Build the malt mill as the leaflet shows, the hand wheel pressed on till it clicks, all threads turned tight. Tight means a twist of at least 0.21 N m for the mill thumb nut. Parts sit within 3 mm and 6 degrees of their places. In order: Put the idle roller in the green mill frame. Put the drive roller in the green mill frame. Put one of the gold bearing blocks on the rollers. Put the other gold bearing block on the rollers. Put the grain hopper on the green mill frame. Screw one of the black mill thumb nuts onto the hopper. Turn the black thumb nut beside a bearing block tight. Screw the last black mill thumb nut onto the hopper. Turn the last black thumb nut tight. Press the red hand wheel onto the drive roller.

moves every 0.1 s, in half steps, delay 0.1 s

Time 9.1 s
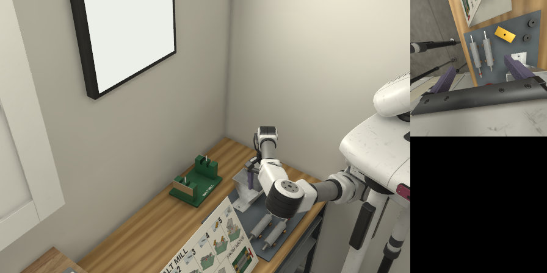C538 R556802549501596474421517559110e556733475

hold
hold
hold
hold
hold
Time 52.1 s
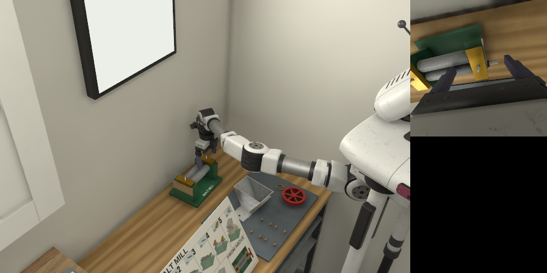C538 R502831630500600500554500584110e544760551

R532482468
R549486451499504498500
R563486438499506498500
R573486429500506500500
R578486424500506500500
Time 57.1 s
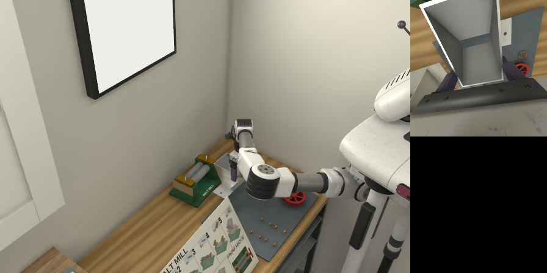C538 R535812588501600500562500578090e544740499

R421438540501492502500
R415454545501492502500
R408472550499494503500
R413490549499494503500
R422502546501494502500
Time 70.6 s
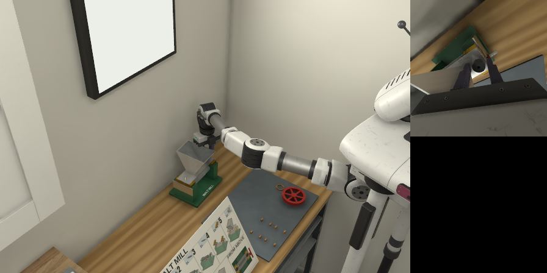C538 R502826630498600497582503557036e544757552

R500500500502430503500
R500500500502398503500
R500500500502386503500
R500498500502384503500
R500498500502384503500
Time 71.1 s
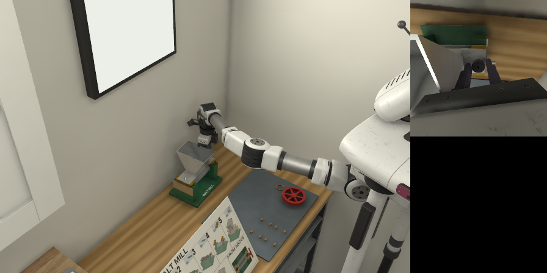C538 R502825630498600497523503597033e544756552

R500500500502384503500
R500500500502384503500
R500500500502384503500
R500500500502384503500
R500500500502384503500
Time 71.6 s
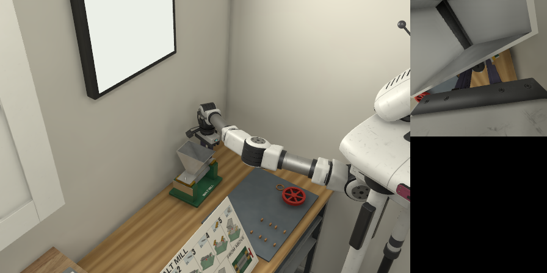C538 R502825630498600497428501569033e544755552

R500498500502384503500
R500498500502384503500
R500500500503384505500
R500500500501384506500
R501500497502384503500e501486502
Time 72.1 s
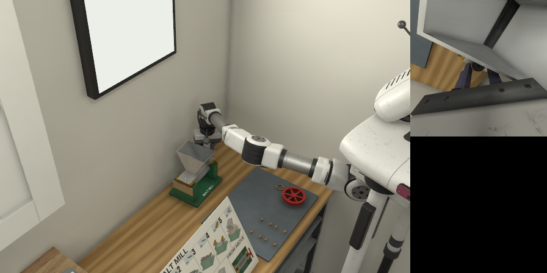C538 R502825630497600497404497473033e545753552

R500500500502384503500
R499500498502384503500
R500500500502384503500
R500500500502384503500
R501498502502384503500
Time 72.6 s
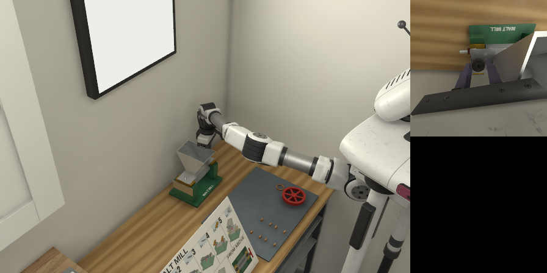C538 R502825630498600497474496403033e545751553

R500498500503384505500
R500498500503384505500
R502500499502384503500
R502500499502384503500
R500500500502384503500
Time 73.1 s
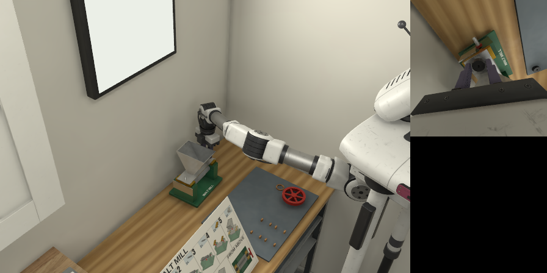C538 R502825630498600497570500429033e546748554

R500498500502384503500
R500500500502384503500
R500500500502408503500
R500500500501452502500
hold
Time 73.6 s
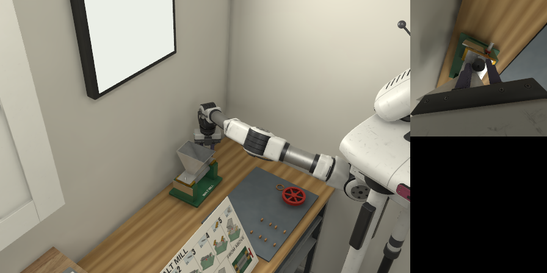C538 R502825630497600497599503513033e546746555

hold
R500500500500500500467
hold
hold
hold
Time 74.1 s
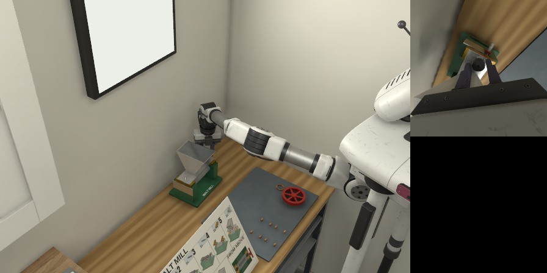C538 R502825630497600497599503515033e546745555

hold
hold
R500500500500508500500
R500500500499546498500
R500500500498590497500
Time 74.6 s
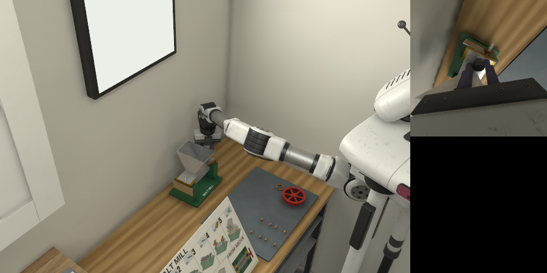C538 R502825630497600497599503510027e546746555

R500500500498612497500
R500500500497616495500
R500500500497616495500
R500500500497616495500
R500500500497616495500
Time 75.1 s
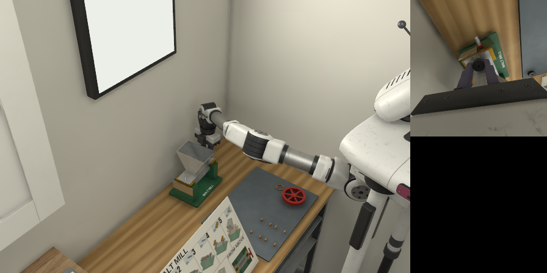C538 R502825630497600498563500422027e546748553

R500500500497616495500
R500500500495616496500
R500500500495618496500
R500500500495618496500
R500500500496616498500
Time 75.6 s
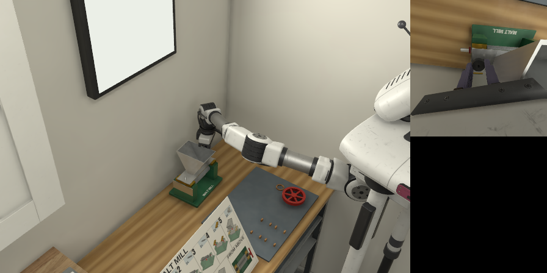C538 R502825630498600498464497407027e545751552

R500500500496616498500
R500500500496616498500
R500500500496616498500
R500500500498616497500
R500500500498618497500
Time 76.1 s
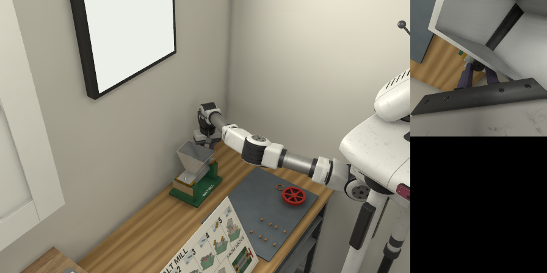C538 R502825630497600497401497483027e544753552

R500500500497618495500
R500500500497616495500
R500500500497616495500
R500500500497616495500
R500500500495616496500
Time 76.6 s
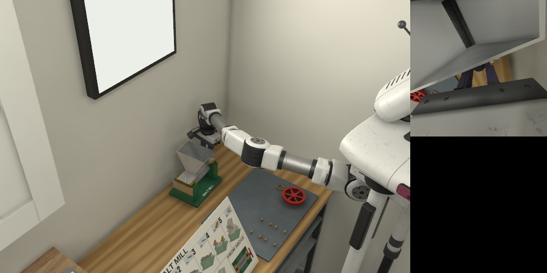C538 R502825630497600498436500577027e544754551

R500500500495616496500
R500500500495618496500
R500500500495618496500
R500500500496616498500
R500500500496616498500
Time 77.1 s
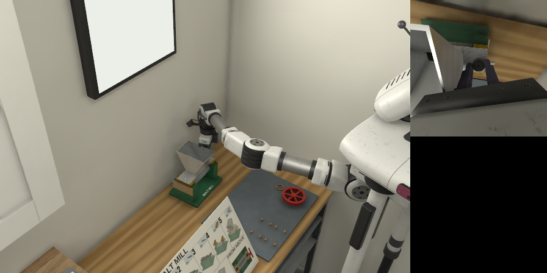C538 R502825630498600498534503594027e544756551

R500500500496610498500
R500500500496570498500
R500500500497528499500
hold
hold
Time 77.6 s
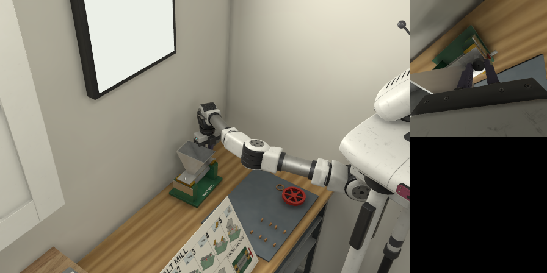C538 R502825630498600497583503556027e544757551

R500500500498500501510
R500500500498500501506
hold
hold
R500500500501492502500
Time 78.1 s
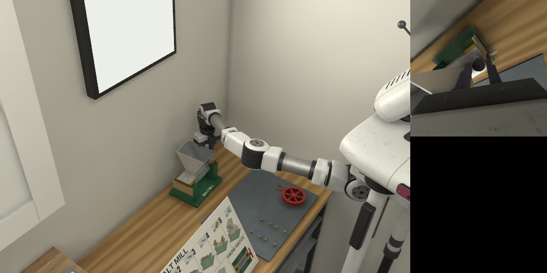C538 R502825630498600497583503556033e544757551

R500500500501454502500
R500500500502412503500
R500500500502388503500
R500500500502384503500
R500500500502384503500
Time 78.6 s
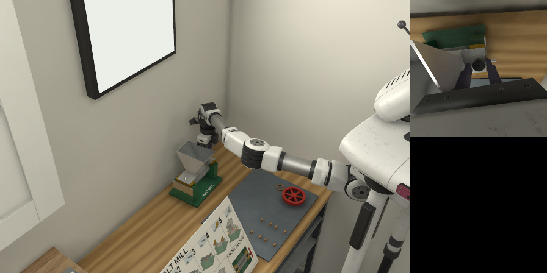C538 R502825629497600497534504594033e544756551

R501500502502384503500
R500500500502384503500
R500500500502382503500e503488501
R499500498503382505500
R500500500503384505500
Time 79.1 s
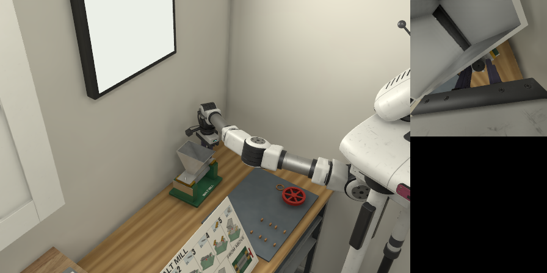C538 R502825630498600497436501577033e544755552

R500500500504384502500
R500500500504384502500
R500500500502384503500
R500500500502384503500
R500500500502384503500
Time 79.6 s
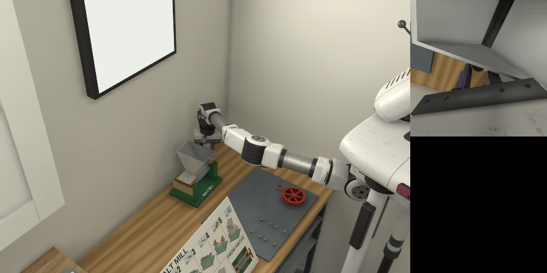C538 R502825630498600497401497484033e544753552

R499500498502384503500
R500500500503384505500
R500500500503384505500
R500500500502384503500
R500500500502384503500
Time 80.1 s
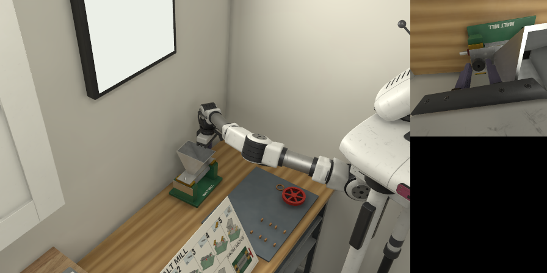C538 R502825630497600497464497407033e545751552

R500500500502382503500
R500500500502382503500
R500500500502384503500
R500500500502384503500
R501500502502384503500
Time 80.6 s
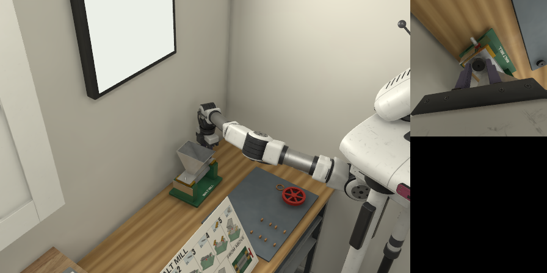C538 R502825630497600497562499422033e545749553

R500500500502384503500e506484506
R500500500502384503500
R499500498502392503500
R500502500501430502500
R500500500501472502500
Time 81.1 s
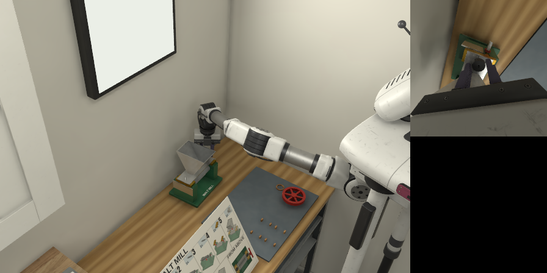C538 R502825630498600497600502509033e546746555

hold
hold
R500500500500500500467
hold
hold
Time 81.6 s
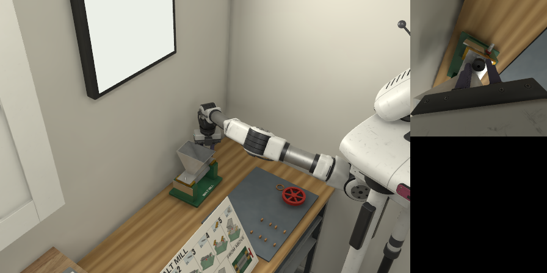C538 R502825630497600497599503515033e546746555

hold
hold
hold
R500500500500508500500
R500500500499546498500
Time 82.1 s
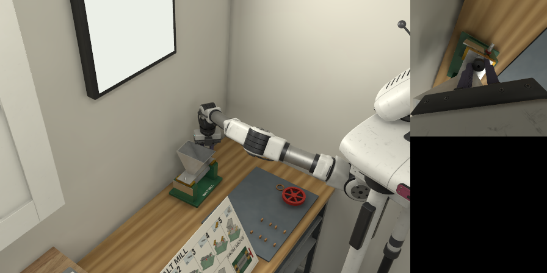C538 R502825630497600497599503514027e546746555

R500500500498590497500
R500500500498612497500
R500500500497616495500
R500500500497616495500
R500500500497616495500
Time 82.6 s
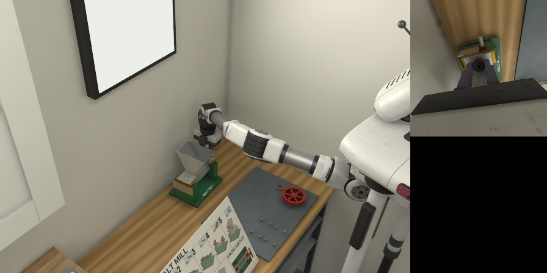C538 R502825630497600497577501436027e546747554

R500500500497616495500
R500500500495616496500
R500500500495616496500
R500500500496618498500
R500500500496618498500
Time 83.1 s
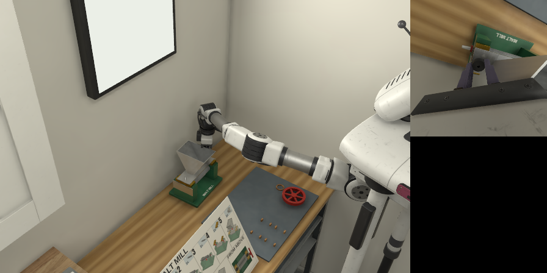C538 R502825630498600498484498401027e545750553

R500500500496616498500
R500500500495616496500
R500500500496616498500
R500500500496618498500
R500500500498618497500
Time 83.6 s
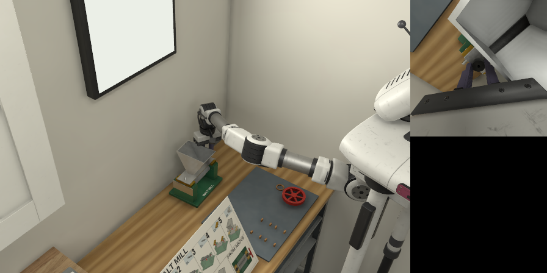C538 R502825630497600497407497464027e545752552

R500500500498616497500
R500500500497616495500
R500500500497616495500
R500500500497616495500
R500500500497616495500
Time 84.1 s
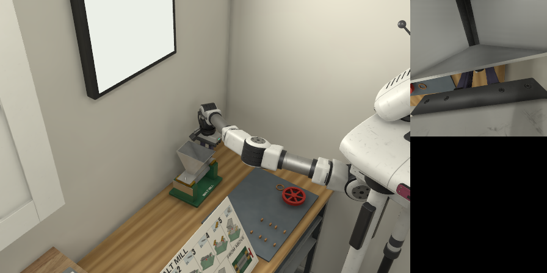C538 R502825630497600498422499562026e544754551

R500500500495616496500
R500500500495616496500
R500498500495618496500
R500498500495618496500
R500498500496616498500
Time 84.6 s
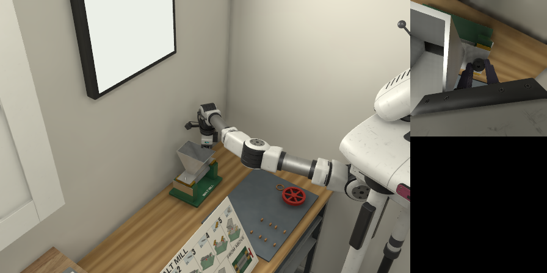C538 R502825630498600498514502599026e544756551

R500498500496616498500
R500498500496610498500
R500498500497572499500
hold
hold
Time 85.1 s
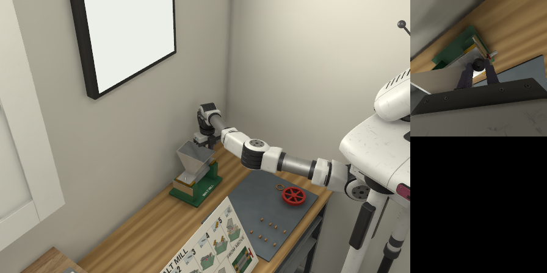C538 R502825630498600497583503556026e544757551

hold
hold
hold
hold
R501496502
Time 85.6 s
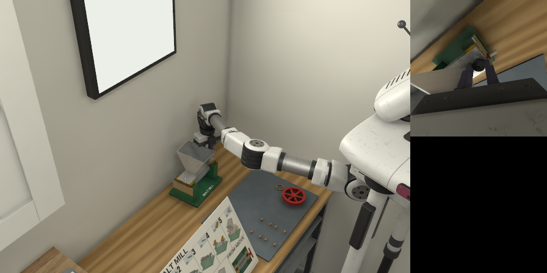C538 R502825630498600497583503556026e544757551

hold
hold
R500496500500500500510
R500496500500500500507
hold
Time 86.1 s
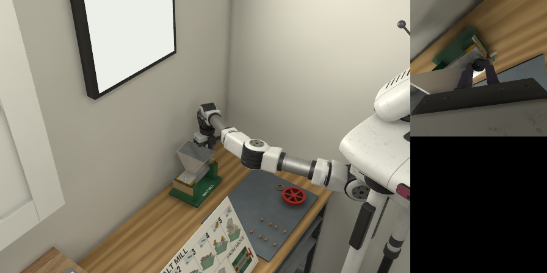C538 R502825630498600497583503556026e544757551

hold
hold
R500502500
R500502500501476502500
R500502500501432502500
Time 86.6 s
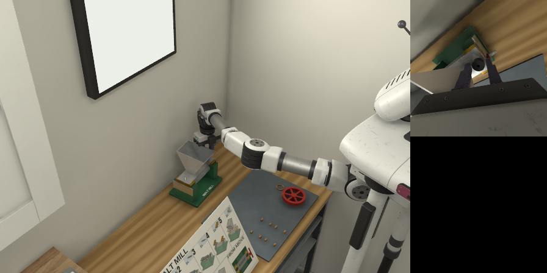C538 R502825630498600497582503557033e544757551

R500500500502398503500
R500500500502386503500
R502500499502384503500
R502500499502382503500
R500500500502382503500
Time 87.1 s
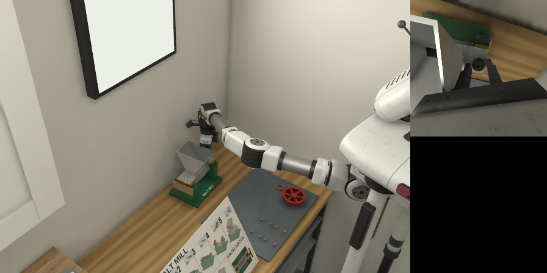C538 R502825630497600497505503600033e544756551

R500500500502384503500
R500500500502384503500
R500500500502384503500
R500500500504384502500
R500500500505384504500e499488498
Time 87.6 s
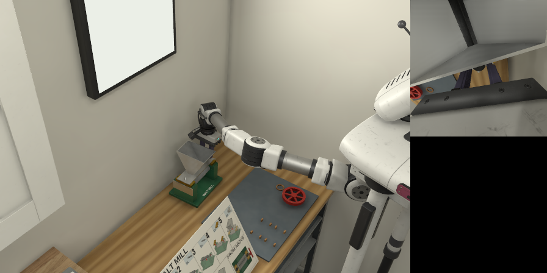C538 R502825630498600497416500554033e544755552

R499500498503384505500
R500500500502384503500
R500500500502384503500
R500500500502384503500
R500500500502384503500
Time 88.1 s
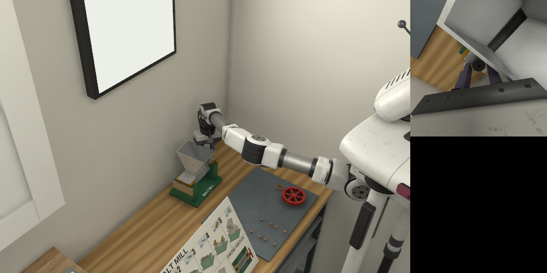C538 R502825630497600497411496455033e545753552

R500500500502382503500
R500500500502382503500
R500500500503384505500
R500500500503384505500
R499500498502384503500
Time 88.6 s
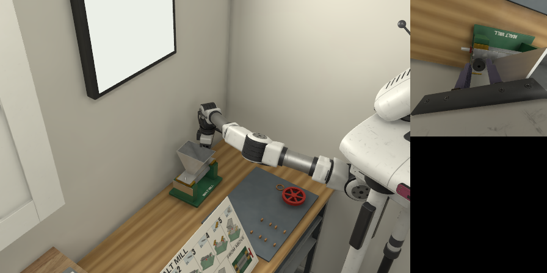C538 R502825630497600497494497400033e545751553

R500498500504384502500
R500500500502384503500
R500500500502384503500
R501500502502384503500
R500500500502384503500e505484509
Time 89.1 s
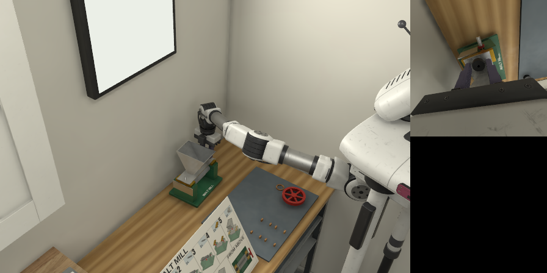C538 R502825630497600497583501444033e545749553

R500500500502384503500
R499498498502408503500
R500500500501452502500
R500500500
hold
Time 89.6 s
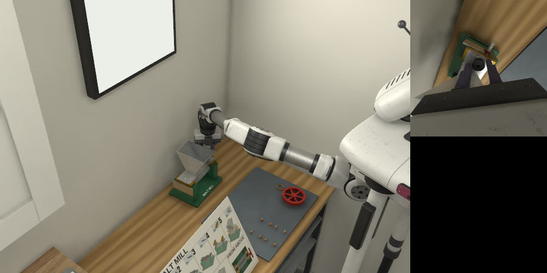C538 R502825630497600497599503514033e546745555

hold
hold
hold
R500502500
hold
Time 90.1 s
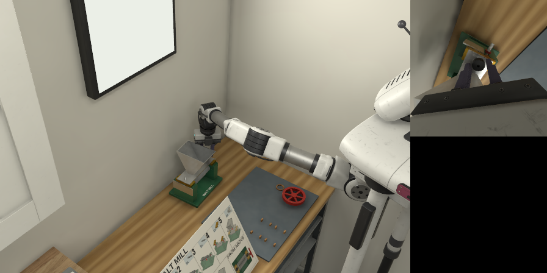C538 R502825630497600497599503514033e546746555

hold
hold
R500500500500500500467
hold
hold
